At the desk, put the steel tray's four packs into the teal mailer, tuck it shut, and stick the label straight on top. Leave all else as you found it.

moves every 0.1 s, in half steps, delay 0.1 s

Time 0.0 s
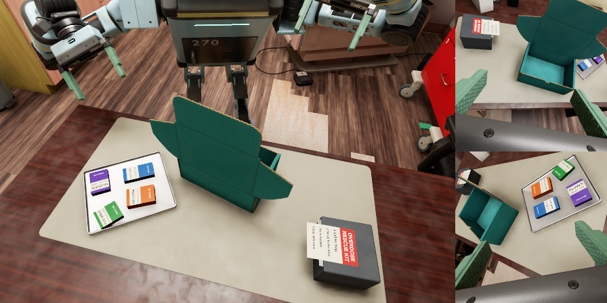C553 R426611380547563438412538472110e359631450 L553577383462565434410492543110e629593436

hold
B500502498
B501506495
B502512489
B503518484
B504523479
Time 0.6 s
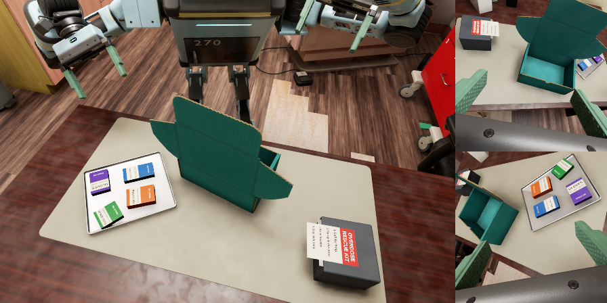C553 R427611382546563437411538474110e361631452 L554577381461565435411492545110e630593434

B504527475
B505530471
B505533469
B506534468
B506535468
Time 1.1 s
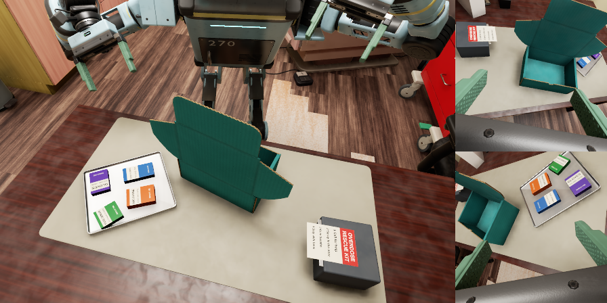C553 R432611388539563433409538483110e373631464 L558577374454565439416492554110e639593419

B506534468
B505532469
B505530471
B505527475
B504523479
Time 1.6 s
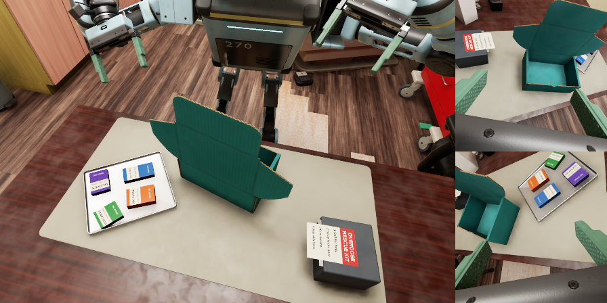C553 R437611394531563429408538494110e388631477 L561577366447565445423492564110e646593401

B503518483
B502512488
B501506494
hold
hold
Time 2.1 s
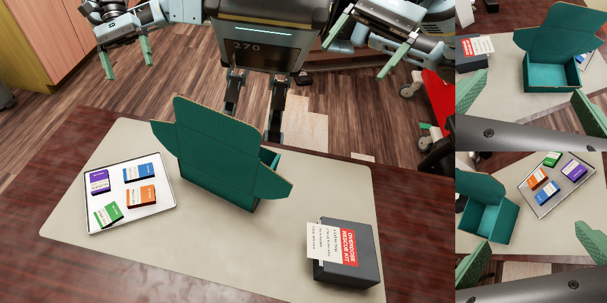C553 R440611397527563427407538498110e396631483 L562577362445565448426491567110e649593392

hold
hold
hold
R501498491501500491482 L497500491498494503460
R503496478504502479500 L493500478495486511460
R504494457511504462500 L487500458490472522460
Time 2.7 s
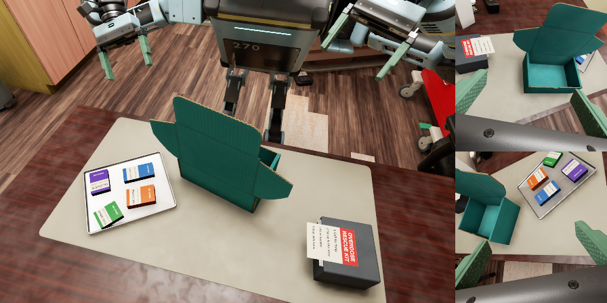C553 R440611396529562427408540498106e395631482 L562577361445564446425491566110e649593392

R504488440515506445500 L481496437484462535460
R502484425522512441500e496486447 L477490425477462545465e498526496
R501480415530518441500e501484422 L478486421474464550500
R504484414534524453500e511490407 L483484424471468551500
R505498420536528478500e518484397 L485484432468474548500
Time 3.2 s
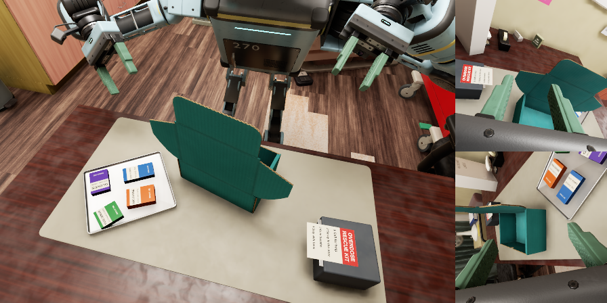C553 R440607379551556434438577517092e395627470 L556575344449535421414472543046e648599390

R505506427539532499500e521472396 L488484442467480546500
R504508428537534510500 L491486448469484544500
R495512432530540524500 L493488457465490546500
R481516435521546538500 L493492467461494551500
R474514437512546547500 L495494475462498554500e440622511
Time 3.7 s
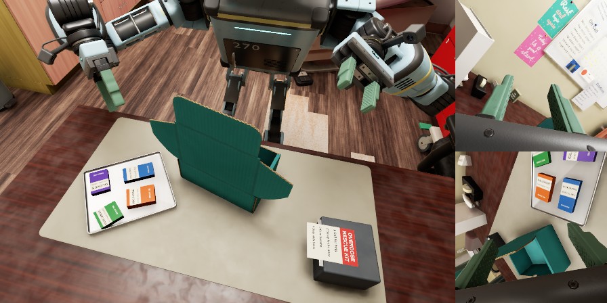C553 R440609358532575442452565559092e401619442 L553571329459488410426447541046e641617387

R468512440502538552500 L498498484463506552500
R462508441492532555500 L501504491464514548500
R461508446487526556500 L502508494465520542500
R470510451486508551500 L495514485472524517500e459568533
R478512457486488546500 L488520475475528491500
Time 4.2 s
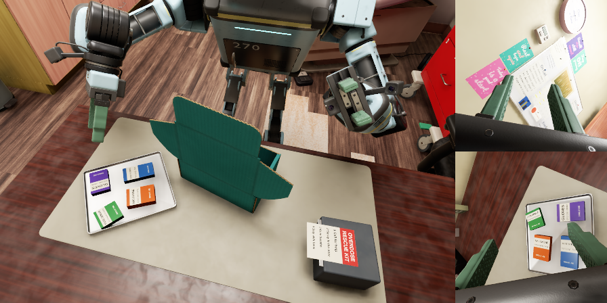C553 R432612341474576441451542576092e409611428 L552570325468442425460437566046e624648395

R483514457487480544500 L485518471477530480500
R486518460489476543500 L482522473479530474500
R494528458492456548500 L475526476472528452500e483492486
R506540461497434551500 L471528478460524433500e521448461
R519550474505418547500 L477526487451522425500e533424450
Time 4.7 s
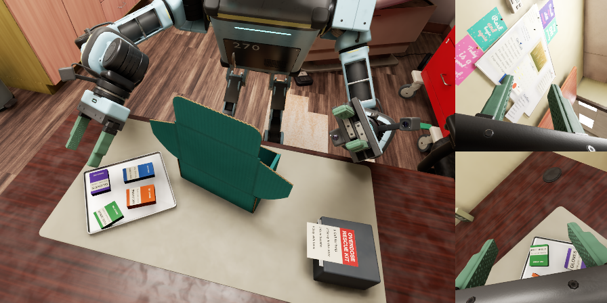C553 R427617329461554426421522557092e408613430 L547577317437439452469462587046e617654396

R531558489515412539500 L480534494451524422500e529412449
R543574500536422519500 L484540499455526420500e525402452
R553584506557442504500 L489550502461528421500
R561574516565460500500 L488562504476528417500
R563558525563474499500 L482572505493526409500
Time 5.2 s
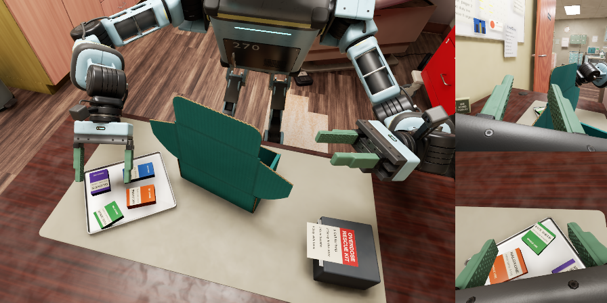C553 R436635326502568427401494492092e404612435 L542586315401487489486523596046e623630383

R549536528548486500500 L481570504513514408500
R529518522531492501500 L479564503525498411500
R514508512516496501500 L483550501526484417500
L491534496523474429500
L498520496514474449500
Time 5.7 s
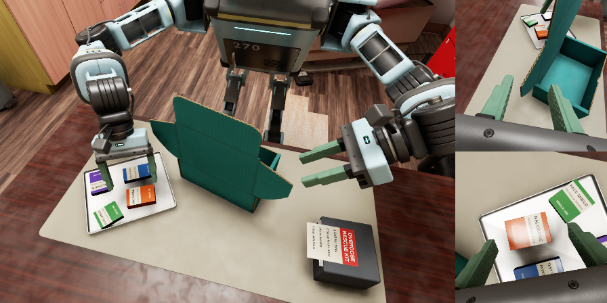C553 R447644332510591459403500476092e412609424 L537604316423564502511509599046e614602374

R500498500 L499508497507482468500
L501504498503490485500
L500500500501496496500
L500500500
hold
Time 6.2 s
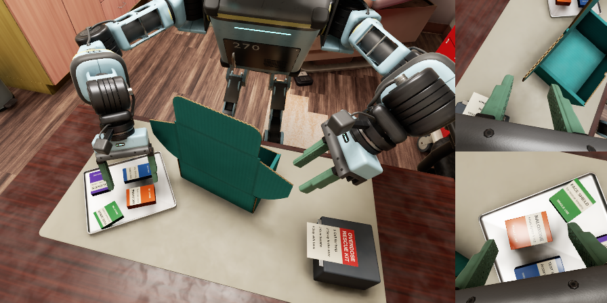C553 R448644332510591459403500476092e412609424 L536607315444583498497500600046e608593373

hold
hold
hold
L497500501
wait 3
R503512495500500500497
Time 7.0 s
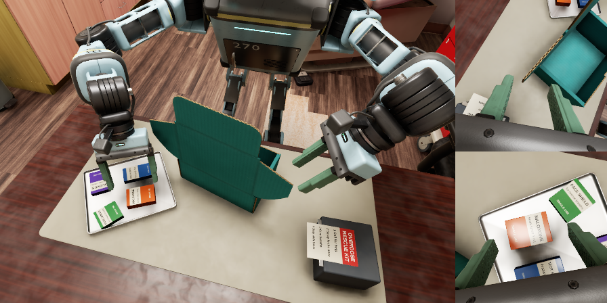C553 R448644332510591459403500476092e412609424 L536607315444583498497500600046e608593373

R507526490
R510542488500498500497
R510550488
R508546491500500500497
R502532497
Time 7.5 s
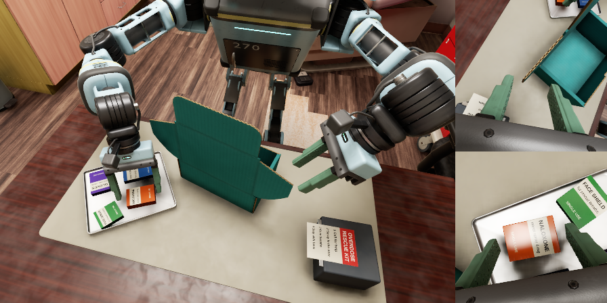C553 R450654329510591459403500476083e414613422 L536607315444583498497500600046e608593373

R501516498500500500497
R500506500
R500500500500500500497
hold
R502500501500500500497
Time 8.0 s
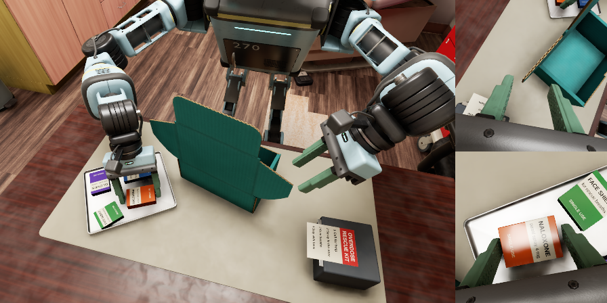C553 R450657329510591459403500476077e415615422 L536607315443582498497500600046e608593373

hold
R500500500500500500497
hold
R500500500500500500497
hold
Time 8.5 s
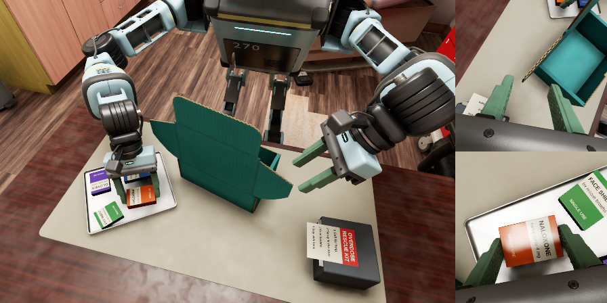C553 R450657329510591459403500476069e415615422 L536607315443582498497500600046e608593373

R500500500500500500497
hold
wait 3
R500488500
R501472503500498500500
R494454520500490500500
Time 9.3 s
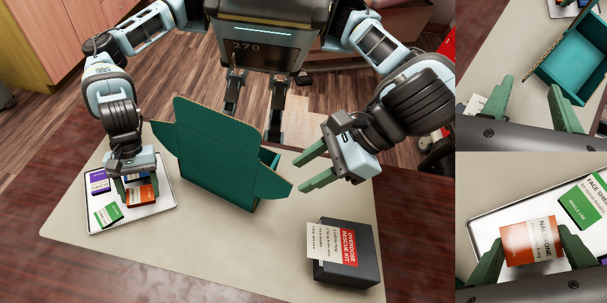C553 R450655329510591459403500476068e415614422 L536607315444582498497500600046e608593373

R486444543500482500500
R475436567500474500500
R470434586501466498500
R467434593501462498500
R470434593500462500500
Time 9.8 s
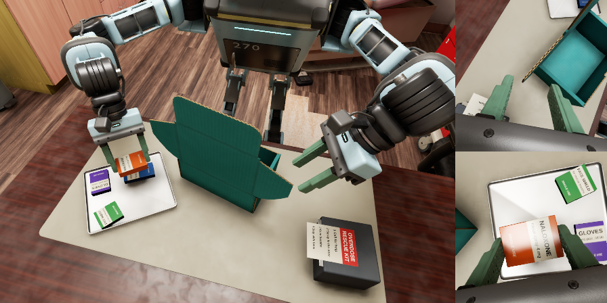C553 R445641343518591462410500457068e405609433 L536607315443582498497500600046e608593373

R469432594500462500500
R470434596503460499500
R478434598503458499500
R495436595500456500500
R537454570500456500500
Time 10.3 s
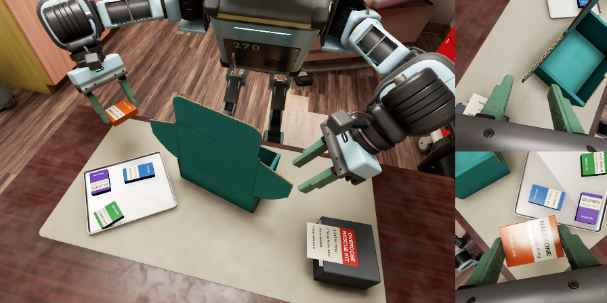C553 R437620372532591472434500425068e395603451 L536607315443582498497500600046e608593373

R578478537503462499500
R599508498503476499500e521500447
R605528468500490500500e531506432
R602538455e538514424
R600542451e543516423
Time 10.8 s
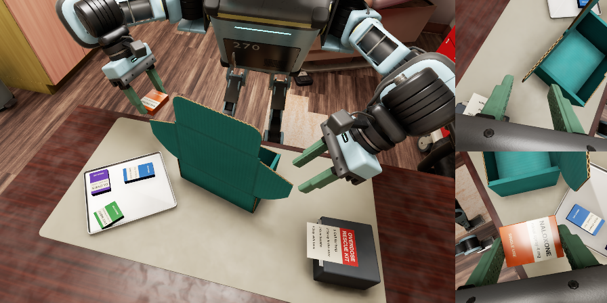C553 R460620374537591480454500411068e397602444 L536607315444582498497500600046e608593373

R597542447
R597540447
R599540448500502500500
R598540450
R599542448
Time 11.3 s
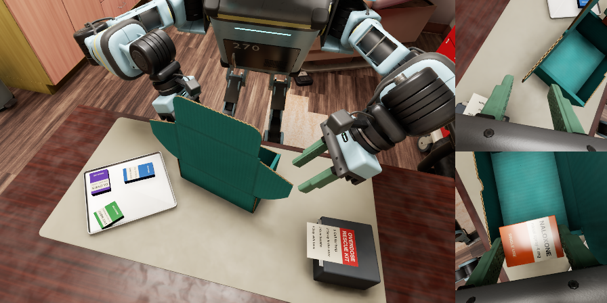C553 R487631360537591480453500412068e412606423 L536607315444583498497500600046e608593373

R597542447498502499500
R595542447
R592542451
R574544460500502500500
R553548470
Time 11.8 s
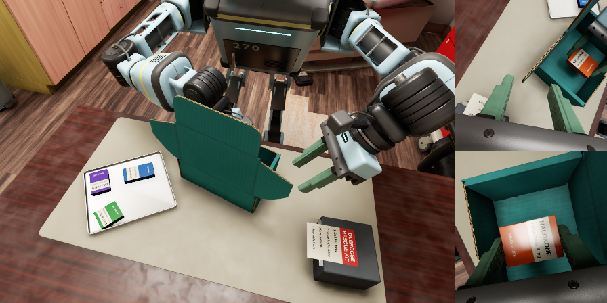C553 R514643347537591480453500412068e434611407 L536607315444583498497500600046e608593373

R531550482
R512552493
R502544497
R498534499498500499512
R500518500
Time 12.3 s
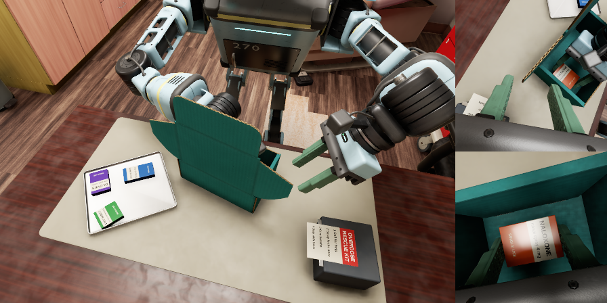C553 R519655343537591480452500412068e442617405 L536607315444583498497500600046e608593373

hold
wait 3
R500488500
R500470500500502500523
R492442504500508500500
R481422511500516500500e481454500
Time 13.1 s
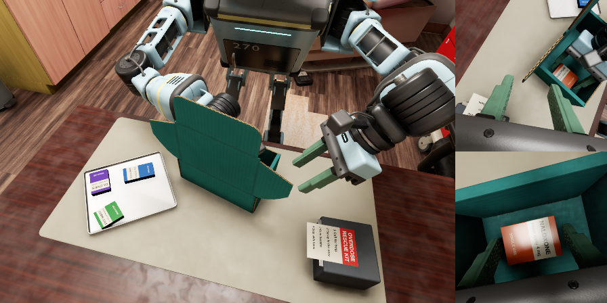C553 R519654343537590479451500413084e442616405 L536607315443582498497500600046e608593373

R457412522500532500500
R435410534500550500500
R419418543500558500500
R413428548500556500500
R404456554502548501500
